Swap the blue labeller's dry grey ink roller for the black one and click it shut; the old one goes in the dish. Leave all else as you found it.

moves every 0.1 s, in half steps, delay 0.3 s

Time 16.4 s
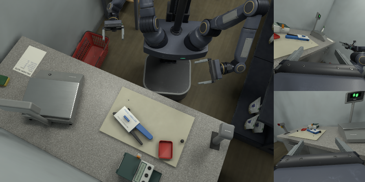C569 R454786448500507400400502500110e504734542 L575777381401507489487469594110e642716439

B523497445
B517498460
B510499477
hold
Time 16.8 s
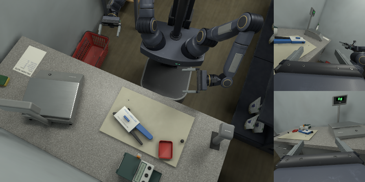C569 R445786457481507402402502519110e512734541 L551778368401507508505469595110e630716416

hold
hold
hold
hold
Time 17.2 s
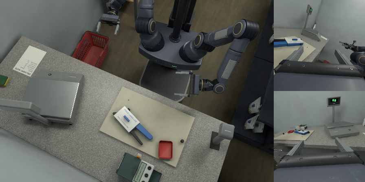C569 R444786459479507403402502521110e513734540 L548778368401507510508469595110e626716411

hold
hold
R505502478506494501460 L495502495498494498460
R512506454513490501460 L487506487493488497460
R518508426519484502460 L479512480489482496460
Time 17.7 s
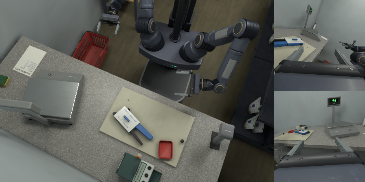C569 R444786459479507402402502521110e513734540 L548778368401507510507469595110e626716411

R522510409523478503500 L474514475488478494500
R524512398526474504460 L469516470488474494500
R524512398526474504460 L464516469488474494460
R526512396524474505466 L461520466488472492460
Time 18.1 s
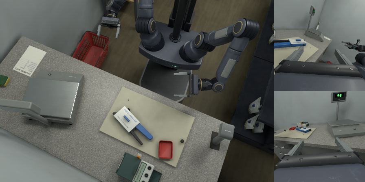C569 R448788445490520402400499510090e505728535 L544780364401510497495475597096e626716411

R526512396524472505500 L459522462490470492460
R525512394524472507500 L454526459494470491460
R525512394522472507500 L449528458497470488462
R526512398520474506500 L445530455503470487500
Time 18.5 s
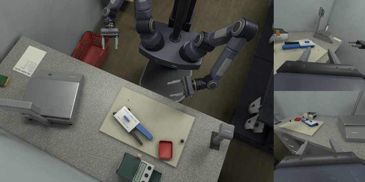C569 R452790426506535406400495492060e490720521 L537783357403513479477483596046e623716409

R526510400517474504500 L440530452508472488500
R526510396517474504500 L437534449511478487500
R524512396515474505500 L437536447515482484500
R526512398515476505500 L440534442514490482500
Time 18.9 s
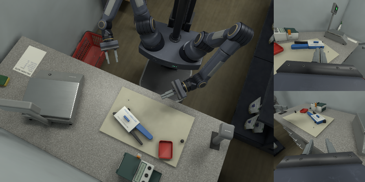C569 R458793403522550416404494471042e481712496 L525790348411521459456486589000e615718402

R525512402513478505500 L444530443514498480500
R523510413509482504500e514510388 L456526449512504481500
R520510424507486503500 L466522457508508482500
R518508434507488503500 L476520465504510483500
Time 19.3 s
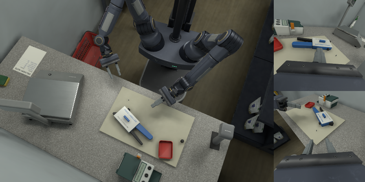C569 R463796381535561429412496453042e481710467 L512798336419536454446483582000e605722393

R515508447504490501500 L484516473501508485500
R513506458502494502500 L494504473500506490500e567608425
R510504465502494500500 L495498479500506492500e550598441
R510504463502494502500 L496498480501506494500e525578457
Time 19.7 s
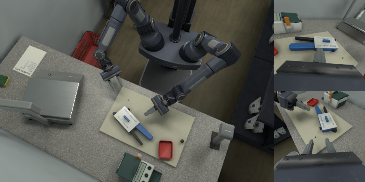C569 R467799365541566437417497444042e483714450 L504803327422549461449486585000e611736379

R508506461502494502500 L488504484500508492500
R514510444502492502500 L486508476497512486500
R520514417504490501500 L487512468496518482500
R525518400504490501500 L488512464498522480500
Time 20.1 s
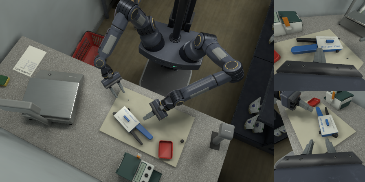C569 R469800357543567440420498440042e484717442 L503804321424554464451489587000e618753370

R523518404502492500500 L491510467498520482500
R520514424 L493506477496516484500
R514508445500498500500 L495504485495512489500
R508502472 L498502492496508493500
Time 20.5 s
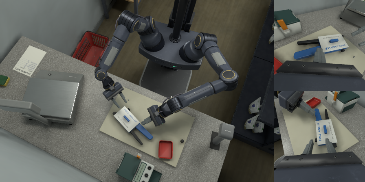C569 R474804338547570446425500434042e486727426 L501806314427564473462495592000e613765364

R504500491
hold
hold
hold
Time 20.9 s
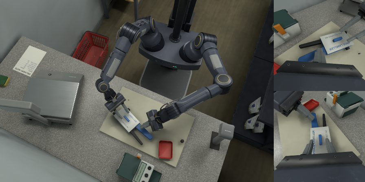C569 R476806328548570447426500433042e486732420 L500808311431568478470500595000e609767363

hold
hold
R499496504 L501496504
hold
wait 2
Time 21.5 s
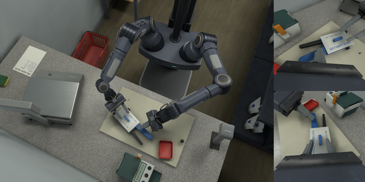C569 R476806328548570447426500433042e486732420 L500808311431568478469500595000e609767363

R505508495 L490510500
R510516490 L482520500
R509520488 L482528500
R508518490 L488530501
R508516492 L492526502
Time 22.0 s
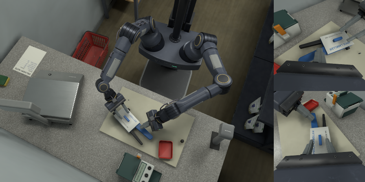C569 R477807327548570447426500433042e486733419 L498810311431568478469500595000e607768362

R509514494 L497520503
Re505512487 L500520502
R500502498
hold
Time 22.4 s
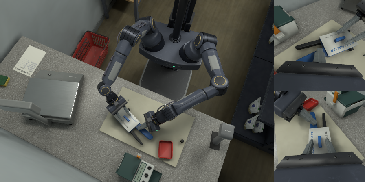C569 R479811325548570447426500433042e486735417 L496813311430568477469500595000e606771362

R500500500500500500460
R500498502500500500460
R500498502500500500460
R500498502500500500461
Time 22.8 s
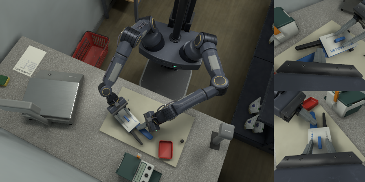C569 R479811325548570447426500433042e487736416 L496813310429567477469501595000e606771362

hold
hold
hold
hold
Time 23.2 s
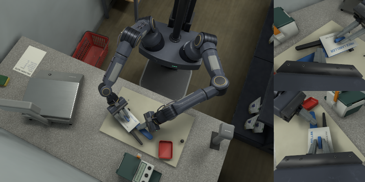C569 R479811325548570447426500433011e487736416 L495813310429567477469501595000e606771362

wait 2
R502488502
R502478502
R502468502
R500460500 L505520505503500495500
R499472504 L503520503
R498480502
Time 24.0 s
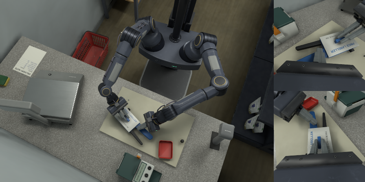C569 R479810325548571447426500433010e488734417 L495813310429567477469501595000e606771362

R500488500
hold
hold
hold
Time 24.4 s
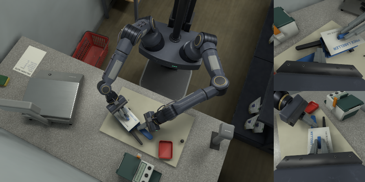C569 R479804325548570447426500433010e488733418 L495813310429567477469500595000e606771362

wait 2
R488490503500504500500 L503506503
R474480502500512500500 L501490506503500495524
R457468501500520500500 L494476518
R448458504500526500500e505486511 L487464532500498500500
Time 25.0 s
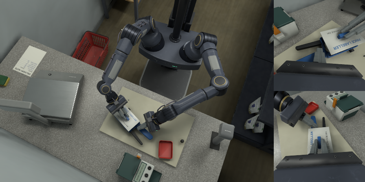C569 R479804325548570447426500433010e487733419 L496813310429567477469500595000e606771362

R440454505498530500500 L483466545500496500500
R439454504498530500500 L479472552500494500500
R437456502500530500500 L472478560498494500500
R445460502500528500500 L474484557500494500500
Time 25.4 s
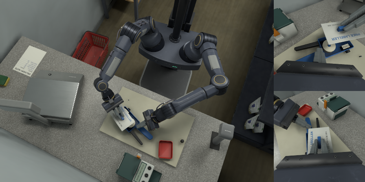C569 R469797325539570440416500446010e488729422 L494809314430568477468500595008e605765363

R455466502500522500500 L479488550500496500500
R470476503500516500500 L484492537
R484488502 L492496520500498500500
L498498509
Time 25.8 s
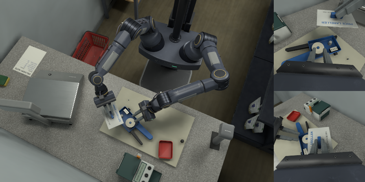C569 R456788325526569433406500465010e488727424 L488805326431568474464500593024e602756366

hold
hold
hold
hold
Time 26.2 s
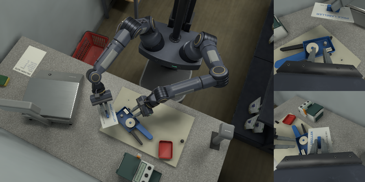C569 R453786325522570432405500469010e488727425 L486804329432568473463500593024e601754367

hold
R503500503
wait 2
R502496502
hold
L491502504
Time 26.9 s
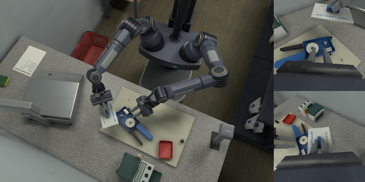C569 R453786325522570432405500469010e488727425 L486804329432568473463500593024e601754367

L473510506
L452518507
L436524508
L434530509
L446534504
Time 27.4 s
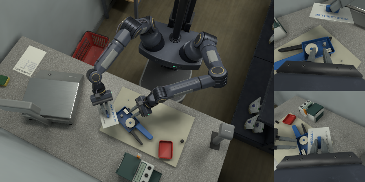C569 R453786325522570432405500469010e488727425 L482806330432568473463500593024e596756367

L467532499
L485526499
L496518501
L500506502
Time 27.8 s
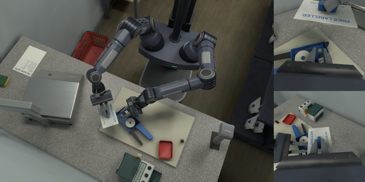C569 R453786325522570432405500469010e488727425 L470812331432568473463500593024e584761366

hold
L502496502500500500476
hold
hold
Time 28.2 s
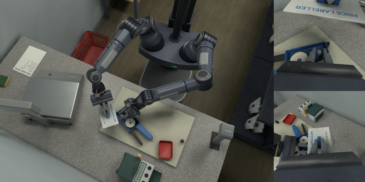C569 R453786325522570432405500469010e488727425 L468816330432568473463500593024e583763366

hold
hold
hold
hold
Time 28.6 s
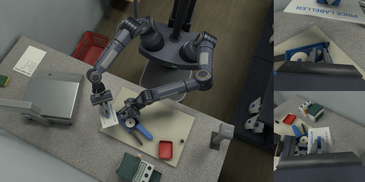C569 R453786325522570432405500469010e488727425 L468816330432568473463500593014e583763366

hold
L500478502
L504456499
L518446490498494500500
L535452474498486500500
L561468451500474500500
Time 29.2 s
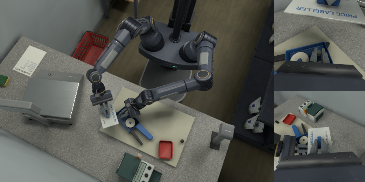C569 R453786325522570432405500469010e488727425 L468813330432568473463500593013e584761367

L582490436500466500500
L590498428500464500500
L589498431500464500500
L591498430500462500500
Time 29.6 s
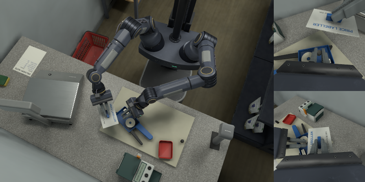C569 R453786325523569432405500469010e488727425 L478805323436568464451500587013e591753369

L593498430500462500500
L593500430500462500500
L593500430500462498500
L591498430500462498500
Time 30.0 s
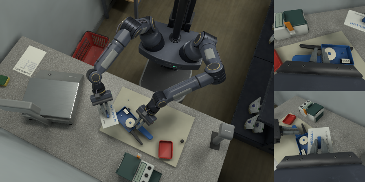C569 R453786325522570432405500469010e488727425 L497805307448568448429500571013e598748371

L591498432500464500500
L590502435500464500500
L583506440500466500500
L562516455500474500500
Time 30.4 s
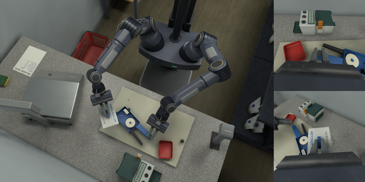C569 R453786325522570432405500469010e488727425 L517805292465568436412500548013e602746372

L542522470498482500500
L520516487
hold
hold
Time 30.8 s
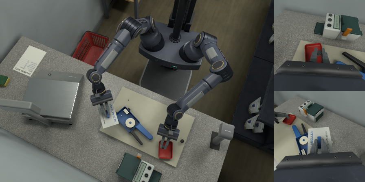C569 R453786325522570432405500469010e488727425 L532808281479568430404500528013e602747371

hold
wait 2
L498498502
hold
hold
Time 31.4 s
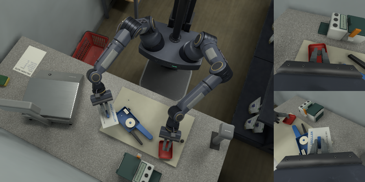C569 R453786325522570432405500469010e488727425 L534809279480567429404500526013e602747371

hold
L500514502
L500530502
L502532502
L502522502500500500512
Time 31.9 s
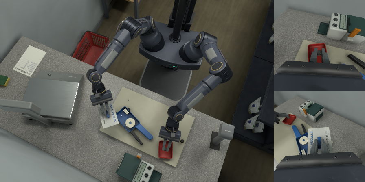C569 R453786325522570432405500469010e488727425 L533809279480567429404500526013e602748371

L501512504
L501504504
hold
hold
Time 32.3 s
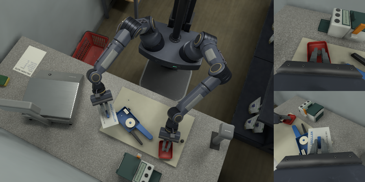C569 R453786325522570432405500469010e488727425 L533816279480567429404500526013e601750370

hold
hold
hold
L500478502
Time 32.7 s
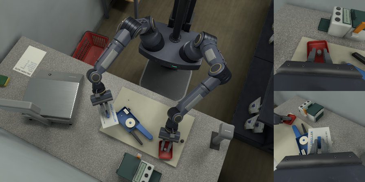C569 R453786325522570432405500469010e488727425 L533816280480568429404500526025e601750370

L506460507500498500500
L532458524500490500500
L561474544502482500500
L583486557502478500500
L586496563502476500500
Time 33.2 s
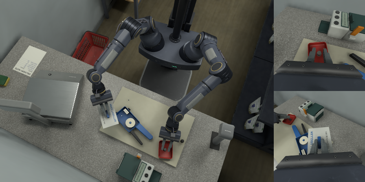C569 R453786325522570432405500469010e488727425 L536810281482568429403500524025e603746372

L586500561502476500500
L578502554502478500500
L555512526502484500500
L526520498502492498500
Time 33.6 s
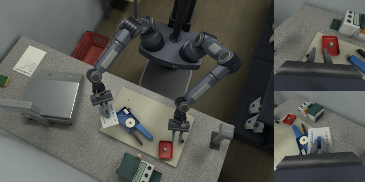C569 R453786325522570432405500469010e488727425 L553809294494569427400500507025e611734381

L508518488
hold
hold
hold
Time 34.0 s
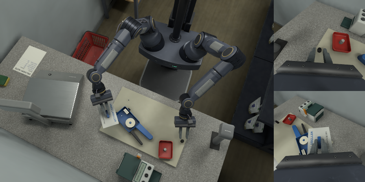C569 R453786324522570432405500469010e488727425 L560812295501569428400500500025e613733382

L498510492
L496522480
L496524480
L497516488
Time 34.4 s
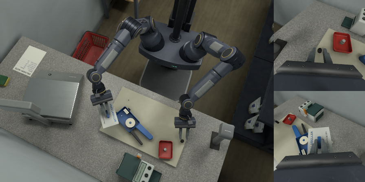C569 R453786325522570432405500469010e488727425 L560812295500569428400500500025e613734382

hold
L500502502
hold
L500500502500500502475
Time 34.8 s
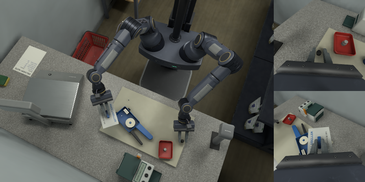C569 R453786325522570432405500469010e488727425 L560816292501569428400501500025e611737379

hold
hold
hold
hold
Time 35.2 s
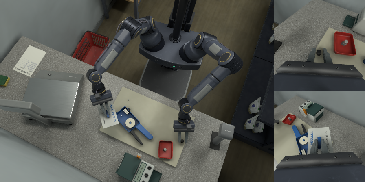C569 R453786325522570432405500469010e488727425 L560817292500569428400500500019e611737379

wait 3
L500474502
L497452505
L478442511500508500500
L453448521500516498500
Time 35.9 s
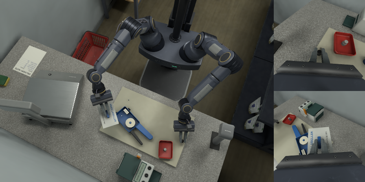C569 R453786325522570432405500469010e488727425 L560815292500569428400500500014e612736379

L423468532500526498500
L401486541498534500500
L392498547498538502500
L390500548500538500500
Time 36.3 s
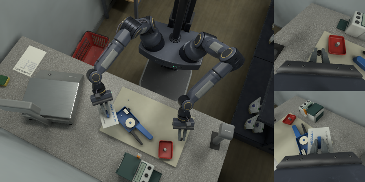C569 R454786325522570432405500469010e488727425 L553806295495569428400500508014e611733382

L390500548500538500500
L392498547500538502500e473522480
L392498549500538500500e472526478
L392498549500538500500
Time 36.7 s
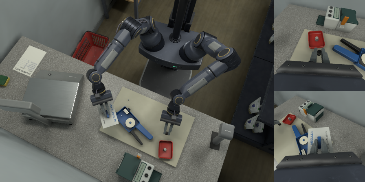C569 R453786325522570432405500469010e488727425 L530805304476569432406501534014e605734380

L394500549500538500500
L392498549500538502500
L393498551500538502500
L395498551500538502500
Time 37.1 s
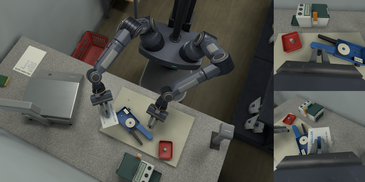C569 R453786325522570432405500469010e488727425 L503805314456570443421501562014e599740376

L398500550498536500500
L402504547498536500500
L424510538500528500500
L452514523500518502500
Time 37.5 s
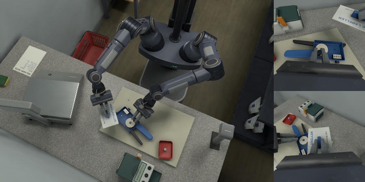C569 R453786325522570432405500469010e488727425 L483805323443570456438500579014e588748372

L476508514500510502500
hold
hold
hold
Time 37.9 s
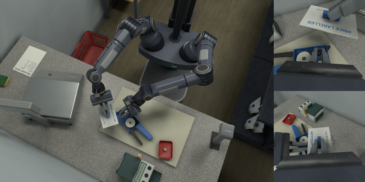C569 R453786325522570432405500469010e488727425 L468808330436569467454500589014e581756370

hold
hold
L504498501
hold
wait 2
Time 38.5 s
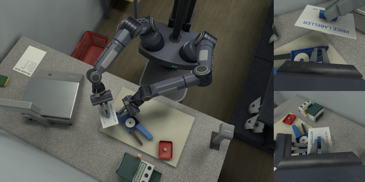C569 R453786325522570432405500469010e488727425 L468808330436569467454500589014e581756369

L502512502
L502524502
L502524502
L500516502
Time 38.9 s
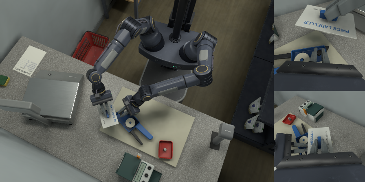C569 R453786325522570432405500469010e488727425 L469809330436569467454500589014e581756369

hold
hold
L503508503500500498500
hold
